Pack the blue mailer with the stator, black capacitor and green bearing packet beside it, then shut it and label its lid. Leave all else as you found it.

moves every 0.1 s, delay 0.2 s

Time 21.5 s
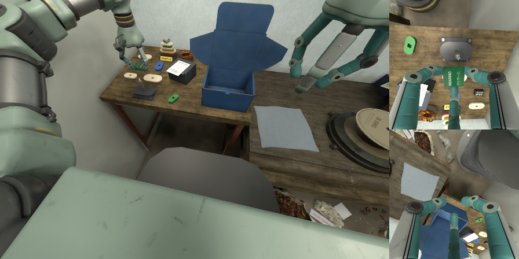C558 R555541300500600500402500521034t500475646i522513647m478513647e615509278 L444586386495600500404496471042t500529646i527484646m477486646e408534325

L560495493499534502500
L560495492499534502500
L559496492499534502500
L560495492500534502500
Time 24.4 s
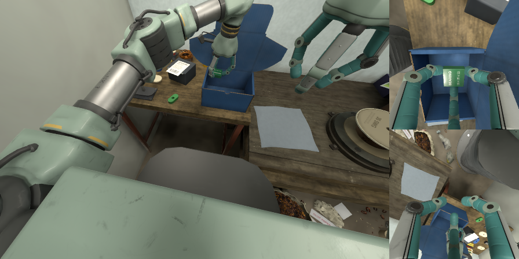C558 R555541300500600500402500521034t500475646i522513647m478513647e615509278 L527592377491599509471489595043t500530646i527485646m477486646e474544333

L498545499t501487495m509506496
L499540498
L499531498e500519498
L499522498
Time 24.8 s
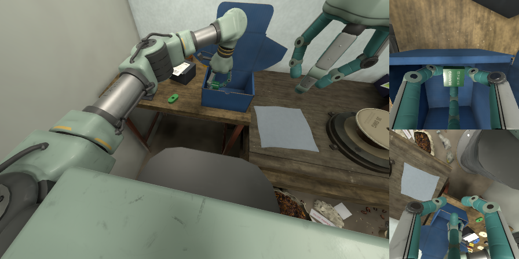C558 R555541300500600500402500521034t500475646i522513647m478513647e615509278 L527606377491599509470489595043t500530646i527485646m477486646e473552334

L498515499
L499512499
L499508498
hold
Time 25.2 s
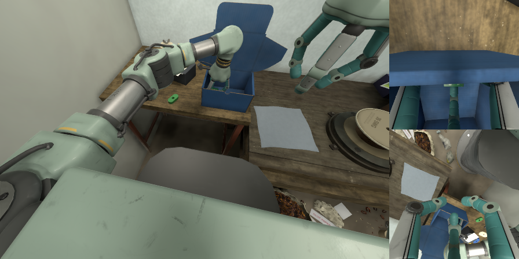C558 R555541300500600500402500521034t500475646i522513647m478513647e615509278 L527615377491599509471489595043t500530646i527485646m477486646e473558334

Lt501487496m508506497
hold
hold
Lt500493498i492506497m504503498
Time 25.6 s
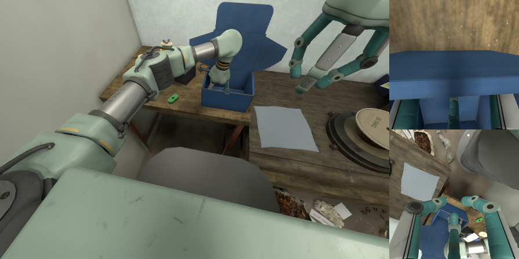C558 R555541300500600500402500521034t500475646i522513647m478513647e615509278 L527617377491599509470489595043t500530646i527485646m477487646e473559333

Lt500499500i500500501m501500500
Lt500501500i501499500m499499500
Lt500503500i503499500m498498500
Lt500504499i503499499m497498499
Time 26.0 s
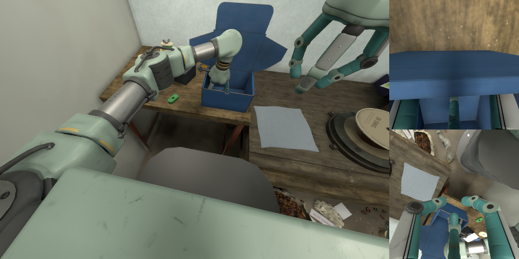C558 R555541300500600500402500521034t500475646i522513647m478513647e615509278 L527617377491599509470489595045t500531647i528484647m476486646e473559333

Lt500507500i506497500m492495500
Lt500505500i504498500
hold
hold
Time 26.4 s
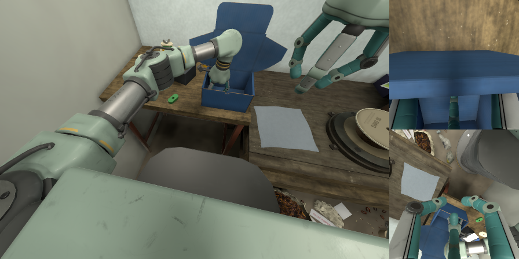C558 R555541300500600500402500521034t500475646i522513647m478513647e615509278 L527617377491599509470489595055t500536647i532482647m471483646e473559334

hold
L499493499m499500500
L499483499
L500470499
L501458497
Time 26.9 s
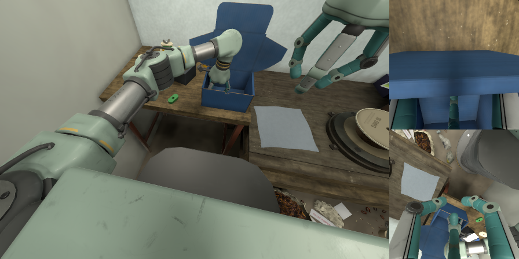C558 R555541300500600500402500521034t500475646i522513647m478513647e615509278 L527616377491599509470489595060t500538647i533481647m467481646e473558334

L502449496
L504441496
L498439496
L488441496
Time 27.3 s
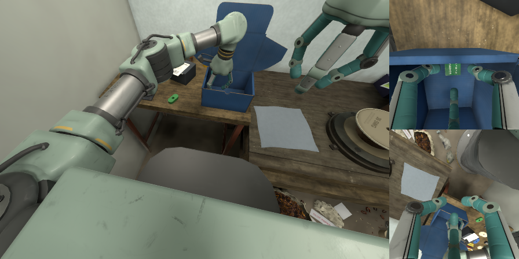C558 R555541300500600500402500521034t500475646i522513647m478513647e615509278 L528601377491599509471489595060t500538647i534481647m467481646e474548334

L470453496
L450471497
L434487498500500500500
L427496499
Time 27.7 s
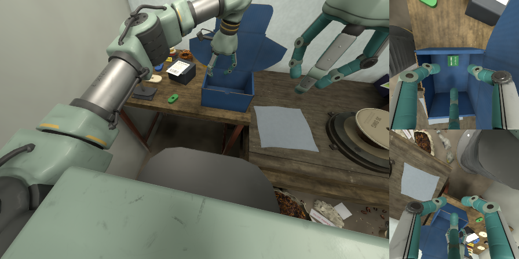C558 R555541300500600500402500521034t500475646i522513647m478513647e614509278 L525584376491599509471489595060t500538647i534481647m467481646e471538334

L427498499
L429498498
L429499498
L429499498
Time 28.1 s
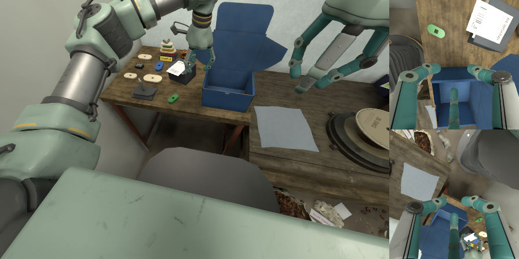C558 R555541300500600500402500521034t500475646i522513647m478513647e615509278 L501581376491599510471488595060t500538647i534481647m467481646e446536336

L429499499
L429499499
L429499499
L429499498
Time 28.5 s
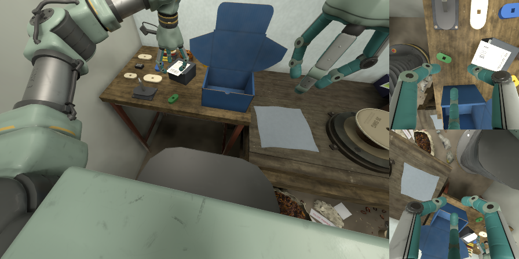C558 R555541300500600500402500521034t500475646i522513647m478513647e615509278 L472581376491599509471488595060t500538647i534481647m467481646e418538331

L429498498
L430498498
L430498499
L431499499
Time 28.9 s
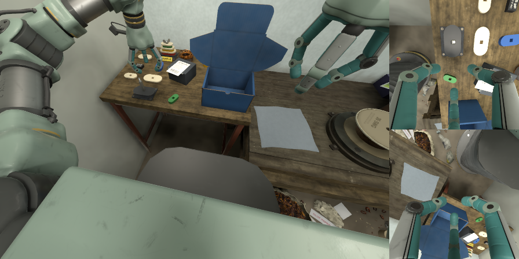C558 R555541300500600500402500521034t500475646i522513647m478513647e615509278 L447581376491599509471489595060t500538647i534481647m467481646e401541322

L436499499
L447499498
L464498499
L483498499
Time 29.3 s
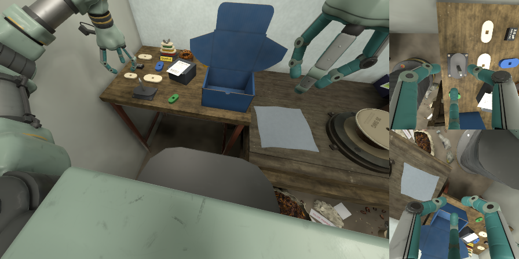C558 R555541300500600500402500521034t500475646i522513647m478513647e615509278 L425581376491599509471489595060t500538647i534481647m467481646e391543316

hold
hold
hold
L501498498
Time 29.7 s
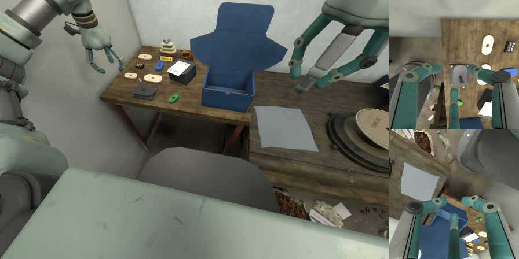C558 R555541300500600500402500521034t500475646i522513647m478513647e615509278 L416581376491599509471489595060t500538647i534481647m467481646e388544313

B502501496
B507505484
B514511467
B522517451
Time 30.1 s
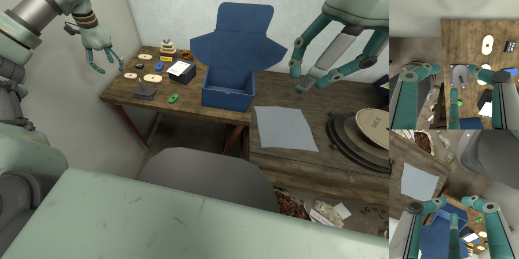C558 R555541300500600500402500521034t500475646i522513647m478513647e615509278 L416581376491599509471488595060t500538647i534481647m467481646e388544315

B528521439
B531523431
B532523428
B531522430
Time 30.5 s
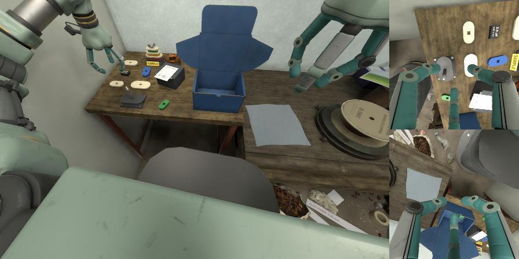C558 R555541301500600500402500521034t500475646i522513647m478513647e615510279 L416581377491599509471489595060t500538647i534481647m467481646e388544314

B528520438
B522517450
B515512465
B507506483
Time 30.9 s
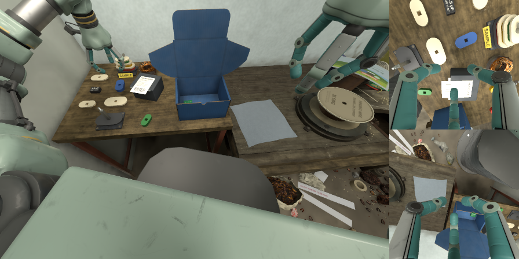C558 R555541300500600500402500521034t500475646i522513647m478513647e616509277 L416581376491599509471489595060t500538647i534481647m467481646e388544315

hold
hold
hold
hold
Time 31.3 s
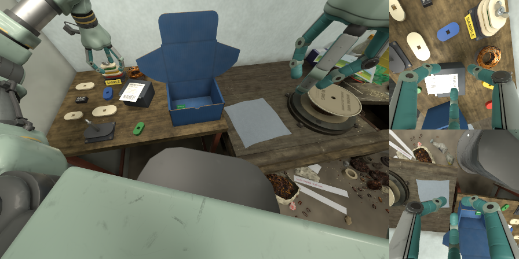C558 R555541299500600500402500521034t500475646i522513647m478513647e616509277 L416581375491599509470489595060t500538647i534481647m467481646e387544311

hold
hold
hold
hold
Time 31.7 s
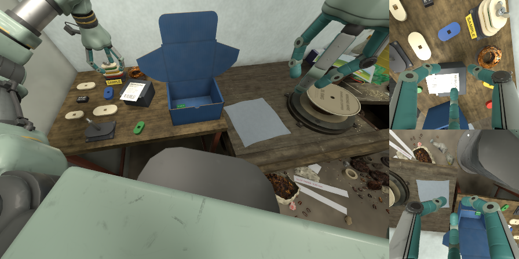C558 R555541300500600500402500521034t500475646i522513647m478513647e615509278 L416581376491599509471489595060t500538647i534481647m467481646e387544313

hold
hold
hold
L491502497500493499500t500503500i502499500m498499500
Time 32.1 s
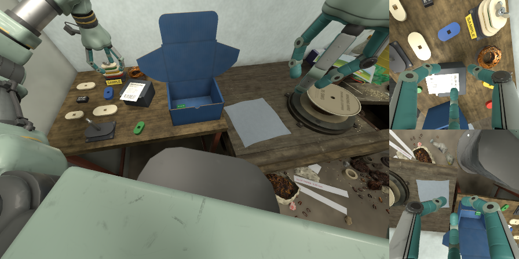C558 R555541300500600500402500521034t500475646i522513647m478513647e615509278 L416581376491599509471489595060t500538647i534481647m467481646e387544313

L479505495500486499500i502498500
L466510493500477498500
L459512493500473497500i501499500
L455514492500470497500m499499500
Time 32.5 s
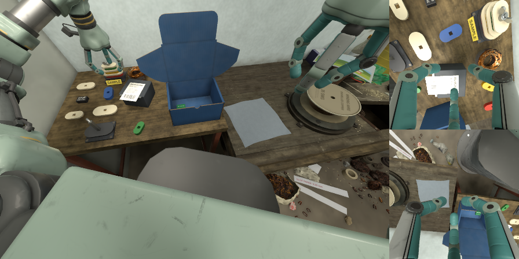C558 R555541300500600500402500521034t500475646i522513647m478513647e615509278 L413582376491599508464489593063t500540647i535480647m466481646e386544311

L455513492500469497500
L455513492500468497500
L456513492500468497500
L456513492500468497500
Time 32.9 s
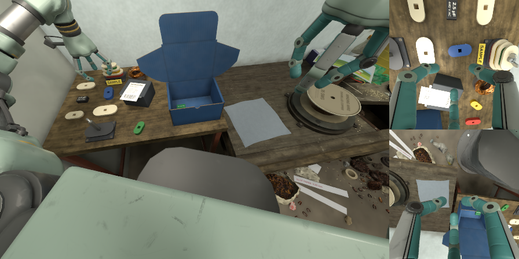C558 R555541300500600500402500521034t500475646i522513647m478513647e615509278 L398587373492600505433491574065t500541647i535480647m465480646e381546306

L456513492499468497500
L456514492500468497500
L455515492500469497500
L456516492500470498500
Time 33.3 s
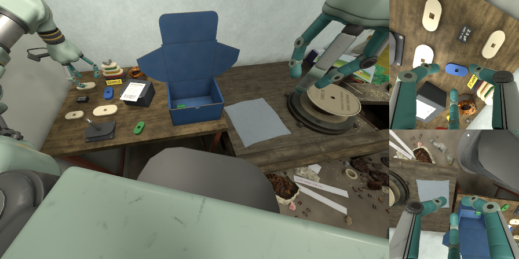C558 R555541300500600500402500521034t500475646i522513647m478513647e616509278 L382592371495600502409495542066t500541647i535480647m465480646e377548301

L460518493500472498500
L468521494500478498500
L478522495500485499500
L488515497500492500500
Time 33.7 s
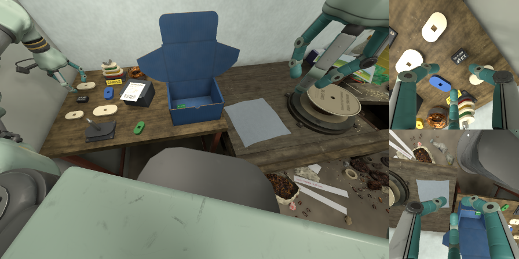C558 R555541300500600500402500521034t500475646i522513647m478513647e616510278 L364600369499600500400499501066t500541647i535480647m465480646e375550299

L496506498
hold
hold
L501498498
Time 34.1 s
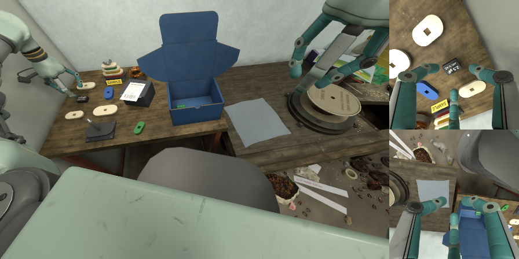C558 R555541300500600500402500521034t500475646i522513647m478513647e616510278 L359605368500600500400500491066t500541647i535480647m465480646e376552299

L501500498
L502508499500499500500
L503516500
L503523500
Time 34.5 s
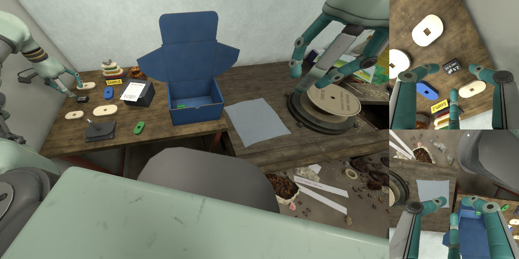C558 R555541300500600500402500521034t500475646i522513647m478513647e616510278 L359606368500600500400500491066t500541647i535480647m465480646e375552299

L502524499500499500500
L501522499
L501518499
L501511499
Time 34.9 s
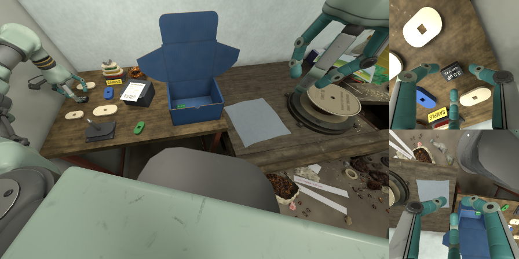C558 R555541300500600500402500521034t500475646i522513647m478513647e616510278 L360615368500600499401500490066t500541647i535480647m465480646e376555299

hold
hold
hold
hold
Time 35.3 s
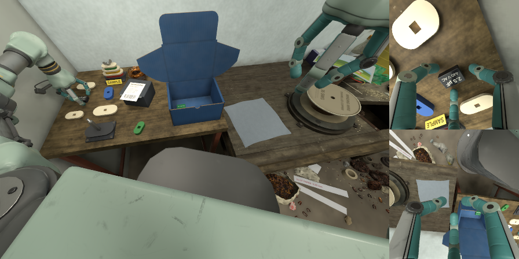C558 R555541300500600500402500521034t500475646i522513647m478513647e616510278 L360618368500600499401500490066t500541647i535480647m465480646e376557300

hold
L502498499
L503498498
hold
L502498498
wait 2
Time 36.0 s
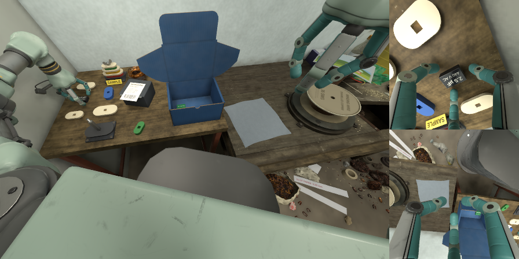C558 R555541300500600500402500521034t500475646i522513647m478513647e616510278 L361618368500600499401500489066t500541647i535480647m465480646e376557299

Lt500493500i494503500m505503500
Lt500488500i490506500m510506500
Lt500488500i490506500
Lt500488500i490506500m510506500
Lt500488500i490506500m510506500
Lt500488500i490506500m510506500
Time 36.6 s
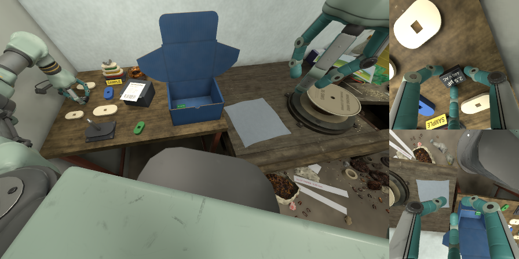C558 R555541300500600500402500521034t500475646i522513647m478513647e616510278 L361618368500600499401500489042t500528647i525485647m474485646e376557299

Lt500499500i495503500m505503500
Lt500498498i494503497m505502497
L501498499t500494496i488506493m511505494
Lt500489495i485507492m514506493
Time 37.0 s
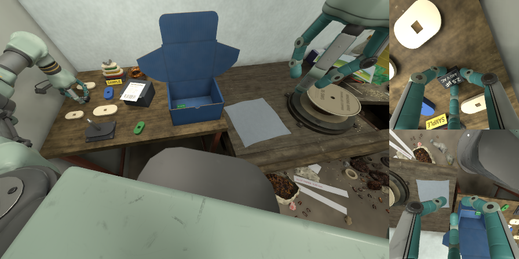C558 R555541300500600500402500521034t500475646i522513647m478513647e616510278 L361618368500600499401500489033t500523647i522488648m478488648e376557299

L501492499t500490496
L502477498t500491496
L507461497500499500500
L518451493500498500500
